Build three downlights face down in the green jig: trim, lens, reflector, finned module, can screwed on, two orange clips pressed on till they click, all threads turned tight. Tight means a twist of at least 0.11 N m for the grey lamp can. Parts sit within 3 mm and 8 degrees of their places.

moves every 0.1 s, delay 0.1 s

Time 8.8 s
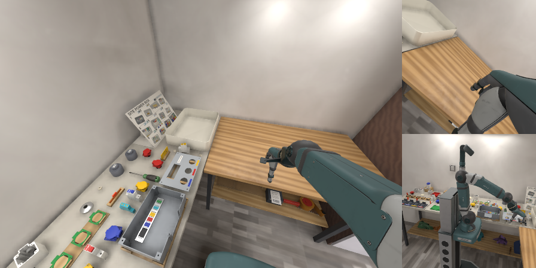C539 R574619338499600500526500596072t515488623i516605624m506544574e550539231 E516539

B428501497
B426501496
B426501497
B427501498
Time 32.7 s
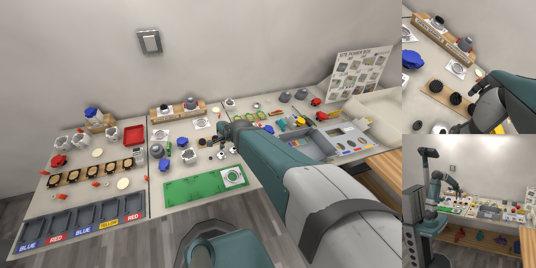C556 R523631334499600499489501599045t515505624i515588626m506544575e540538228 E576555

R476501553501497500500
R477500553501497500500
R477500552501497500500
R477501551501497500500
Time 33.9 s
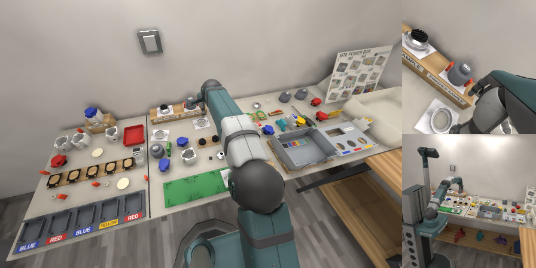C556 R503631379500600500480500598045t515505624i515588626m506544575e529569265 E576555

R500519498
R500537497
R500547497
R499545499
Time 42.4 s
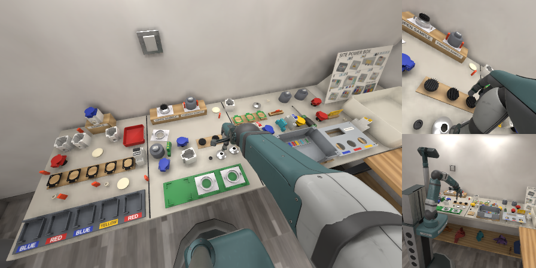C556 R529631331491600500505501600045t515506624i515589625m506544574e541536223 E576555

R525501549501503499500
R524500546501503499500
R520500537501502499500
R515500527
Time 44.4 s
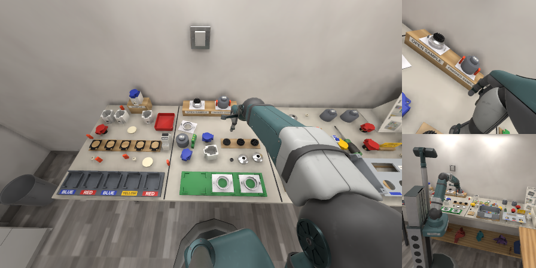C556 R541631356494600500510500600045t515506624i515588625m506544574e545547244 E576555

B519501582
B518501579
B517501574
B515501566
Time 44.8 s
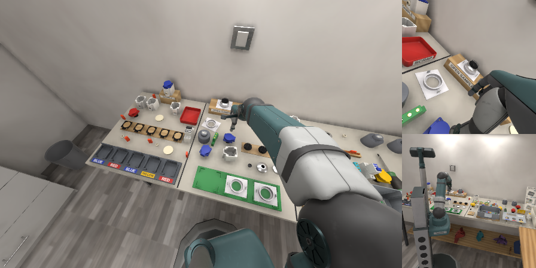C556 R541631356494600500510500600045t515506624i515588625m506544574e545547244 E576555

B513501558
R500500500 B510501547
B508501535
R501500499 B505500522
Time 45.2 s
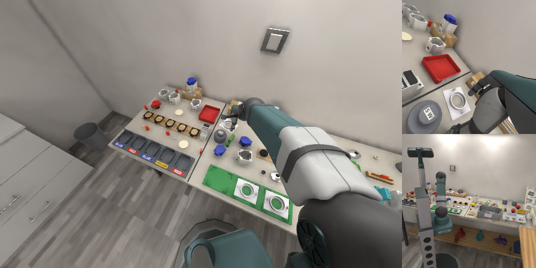C556 R541631356494600500510500600045t515506624i515588625m506544574e544547244 E576555

R501500499
R501500499
hold
R501500500
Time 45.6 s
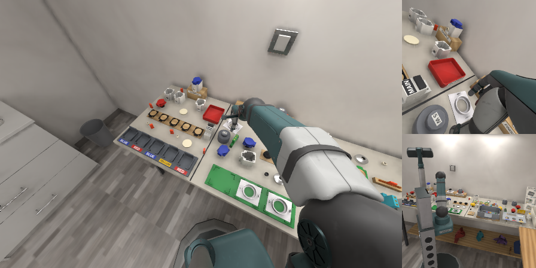C556 R541631356494600500510500600045t515506624i515588625m506544574e544547245 E576555

hold
hold
hold
R505500509500501500500
R510500519500502500500
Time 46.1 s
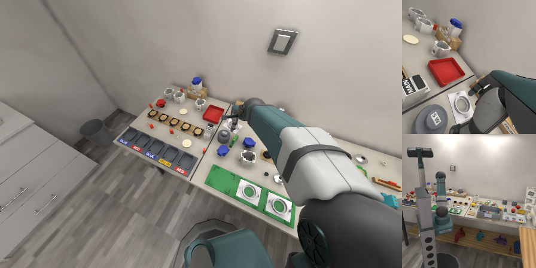C556 R542631357494600500510500599045t515506624i515588625m506544574e544547246 E576555

R516500529500503500500
R518500533500503500500
R516500529501502500500
R512500521501502500500
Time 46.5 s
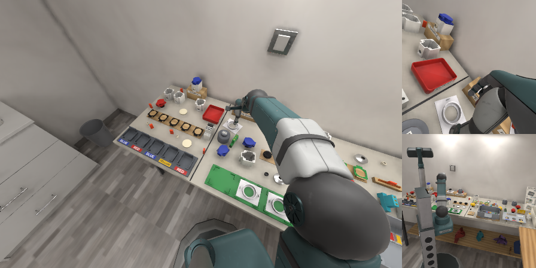C556 R547631368493600500514501599045t515506624i515588625m506544574e546553253 E576555

R506499511
hold
hold
hold
R500519500
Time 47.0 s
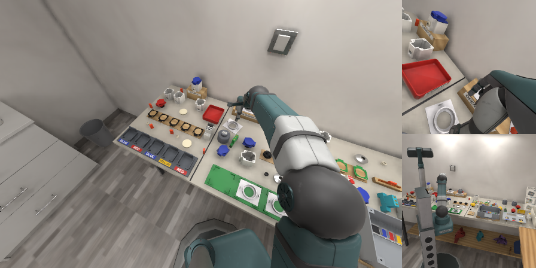C556 R550631372493600501515500599045t515506624i515588625m506544574e547558257 E576555

R500539502
R500549502
R500545501
R500535499
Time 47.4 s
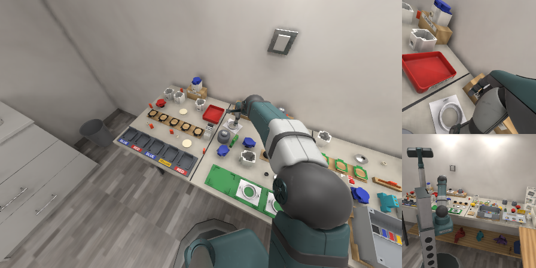C556 R550644373493600501515500599045t515506624i515588625m506544574e547562260 E576555

R500525499
R500513499
hold
R500500500
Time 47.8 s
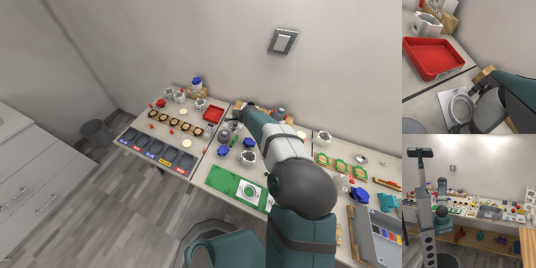C556 R550655373493600501515500599045t515506624i515588625m506544574e548565263 E576555

Rt500504500i500495500
hold
Rt500504500i500495500
Rt500504500i500495500
Rt500504500i500495500
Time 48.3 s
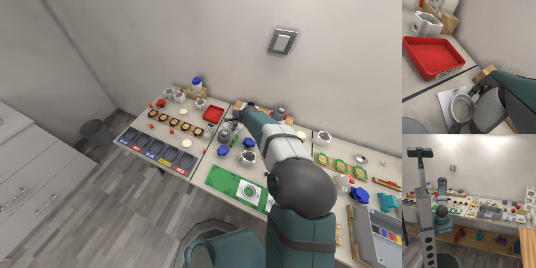C556 R550655373493600501515500599039t515509624i515584625m506544574e548565263 E576555

Rt500499500i499500500
Rt500503500i500497500
Rt500507500i500493500m500500498
Rt500511499i501489499m500500497
Rm500500497
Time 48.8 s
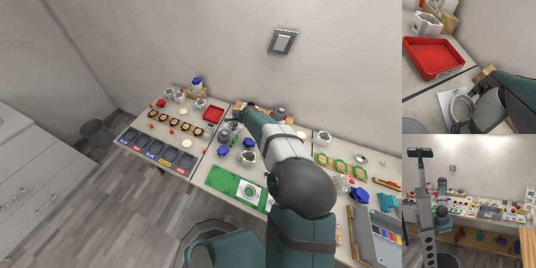C556 R550655373493600501515500599037t515511624i515582626m506544574e548565263 E576555

Rt501512499i501489499m500500497
Rm500500497
Rm500500497
R500497500m500500497
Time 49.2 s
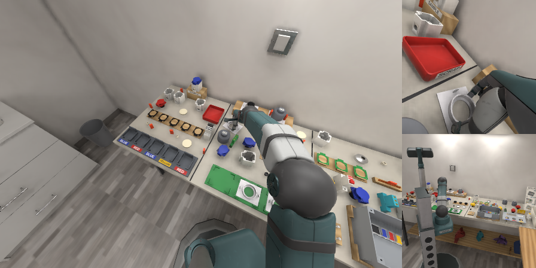C556 R550655373493600501515500599036t515511624i515581625m506544569e548565263 E576555

R500487500
R500474500m500500497
R500459499
R499451496500499500500m500500497
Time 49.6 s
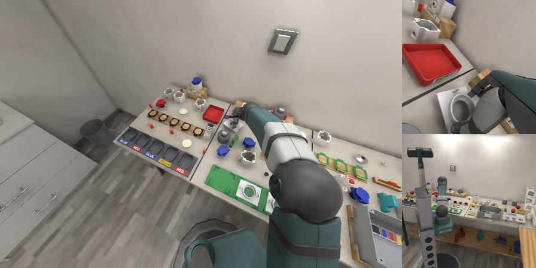C556 R550648373493600501515500599036t515511624i515581625m506544566e547564262 E576555

R495452484500498499500
R491460469499497499500
R487475456499497499500t500511499m500501499
R485488449499496499500
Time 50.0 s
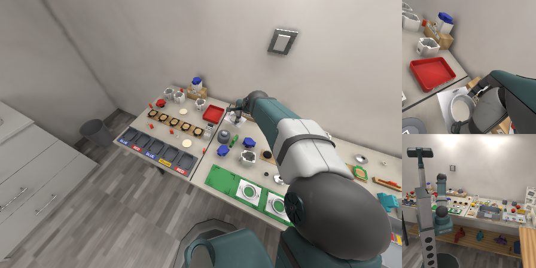C556 R547630364495600501512500599036t515511624i515581625m506544563e546553253 E576555

R483498445499496499500
R483500444499495499500
R483500444499495499500
R483500444499495499500
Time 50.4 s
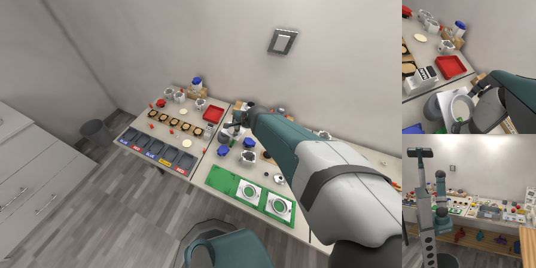C556 R541629342496600501506500600036t515511624i515581625m506545563e544541235 E576555

R482500444499495499500
R482500444499494499500
R483501445499494499500
R483502445499494499500
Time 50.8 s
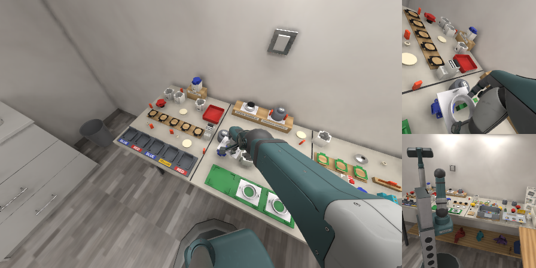C556 R535629320498600500499500600036t515511624i515581625m506545563e543534216 E576555

R482507446500493499500
R483515450499493499500
R486529465499494499500
R489540482499496499500
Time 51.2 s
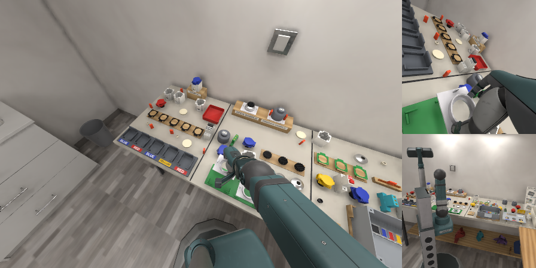C556 R529633299500600501490499599036t515511624i515581625m506545563e543531199 E576555

R494539489
R498527488500499500500
R500513490
hold
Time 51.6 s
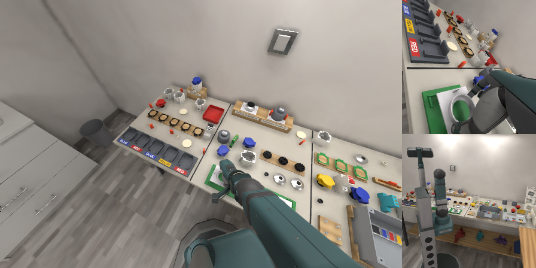C556 R527646293501600500486500599036t515511624i515581625m506545563e542531203 E576555

hold
hold
R500508502
R500515504
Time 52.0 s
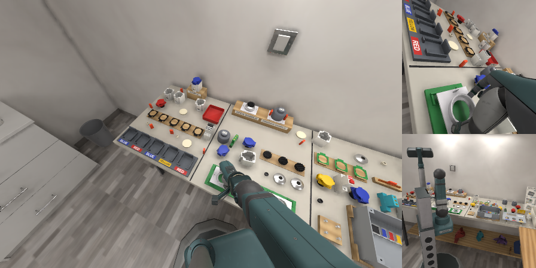C556 R527647293500600500486500599036t515511624i515581625m506545563e542531204 E576555

R500516503
R500511501t500508499i501492499
R500506500t500503500i500497500
Rt500499500i500501500
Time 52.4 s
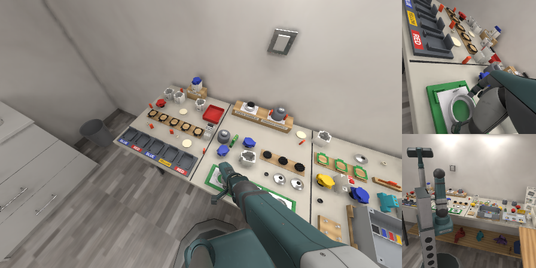C556 R527653294500600500486500599037t515511624i515581625m506545563e541532210 E576555

R500500500t500497500i500503500
Rt500495500i500505500
Rt500493500i500509500m500499505
Rt500495500i500506500m500498507
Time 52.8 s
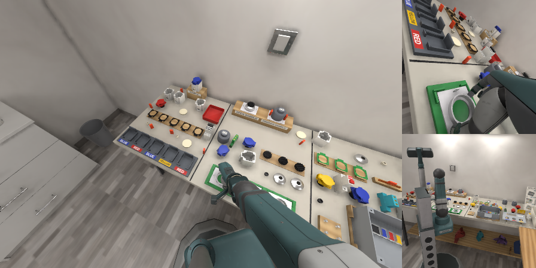C556 R527653294500600500486500599043t515507624i515585625m506545563e541532210 E576555

Rt500498500m500499509
hold
R500499500m500501504
hold
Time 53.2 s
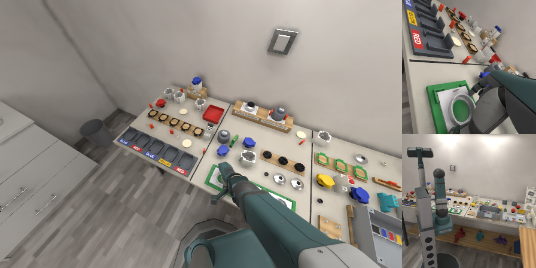C556 R527653294500600500486500599048t515504624i515590625m506543572e541532210 E576555

R500498500m500500502
R500498500
hold
R500499500
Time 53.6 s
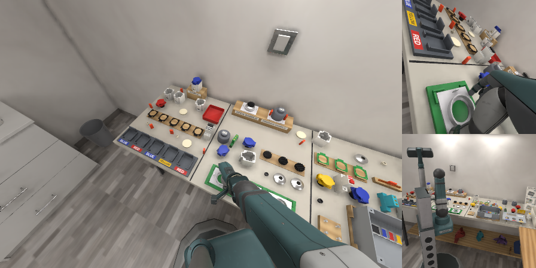C556 R527652294500600500486500599048t515504624i515590625m506543574e541532210 E576555

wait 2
R499487506
R500472511
R506458510500502500500
R515453507500504500500
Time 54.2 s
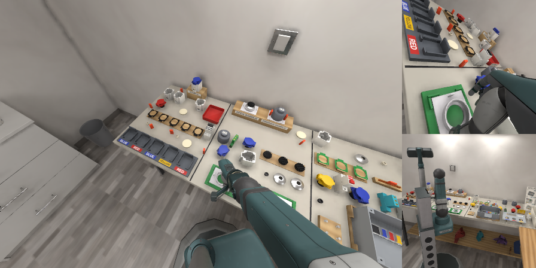C556 R527647296501600500486500599048t515504624i515590625m506543574e542532207 E576555

R531461509500509500500
R546476515500512500500
R554490522499514500500
R556498526500514500500
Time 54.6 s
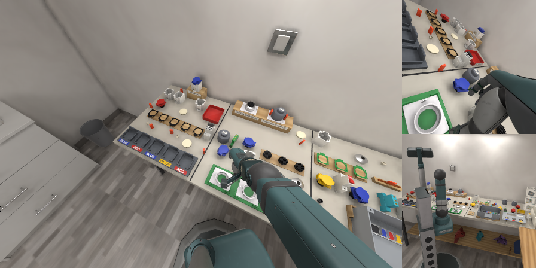C556 R537632301500600500498500600048t515504624i515590625m506543574e543531198 E576555

R557501528500513500500
R557501528500512499500
R558501528500512499500
R558501528501511499500
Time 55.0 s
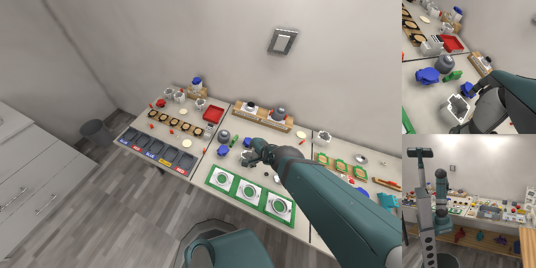C556 R559631312500600499516501599048t515504624i515590625m506543574e546532209 E576555

R558501528501510499500
R557501528500510499500
R557501528500509500500
R557502528501509500500
